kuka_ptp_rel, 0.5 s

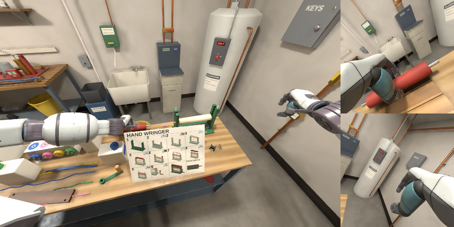R joints 19 64 0 126 24 -66 51, 654 -466 356, 45 -12 -88, 85 -23 47, 23, tips 22 28 153, 22 89 155, 9 54 92. L joints 80 69 -102 113 13 -58 100, 632 399 60, 17 5 -98, -92 -35 -18, 39, tips 21 -29 153, 34 -88 155, 9 -88 155. Torso joints 544. Base. Camera 143 14 727, 71 12 -69, 16 -99 0

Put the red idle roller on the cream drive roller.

R: PTP_REL {A1 -0.10, A2 0.01, A3 0.07, A4 0.00, A5 0.01, A6 0.05, A7 0.00}
R: GRIP(23.6)
L: PTP_REL {A1 0.58, A2 -0.16, A3 0.51, A4 0.54, A5 1.41, A6 -0.99, A7 -0.83}
L: GRIP(24.2)
